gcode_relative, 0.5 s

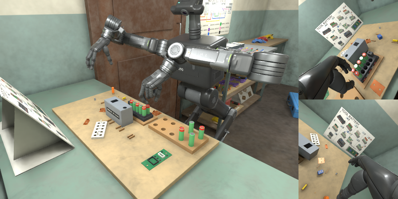R 488 -270 211, 0 0 -100, 100 0 0, 96, tips 15 -12 123, 21 106 124, 4 106 125, -13 107 122, -28 104 102. L 461 82 121, 0 -4 -100, -92 40 -2, 29, tips 15 -25 124, 24 -69 126, 7 -68 126, -10 -40 65, -21 -39 59. Base. Camera 952 608 468, -61 -67 -43, -74 68 -1

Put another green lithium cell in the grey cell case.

T1 G91 G1 X-0.1 Y0.7 Z0.2
T2 G91 G1 X-18.2 Y107.7 Z-3.4 A1.4 B-0.3 C7.5 S29.9
